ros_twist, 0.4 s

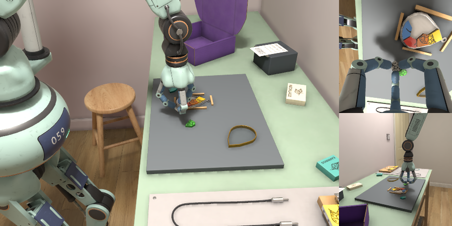R 389 152 49, 0 0 -100, 100 -5 0, 18, tips 0 -17 133, 15 8 133, -15 9 133. Base. Camera 559 -568 570, -22 78 -59, 97 23 -6

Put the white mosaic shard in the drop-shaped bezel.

twist: {linear: {x: 0.011, y: 0.149, z: -0.004}, angular: {x: 0.00, y: -0.01, z: 1.30}}
gripper: {position: 0.003}
thumb: {thumb_x: 0.000, thumb_y: 0.000, thumb_z: 0.000}
index: {index_x: 0.000, index_y: 0.000, index_z: 0.000}
middle: {middle_x: 0.000, middle_y: 0.000, middle_z: 0.000}
cmd_vel: {linear: {x: 0.000, y: 0.000}, angular: {z: 0.000}}
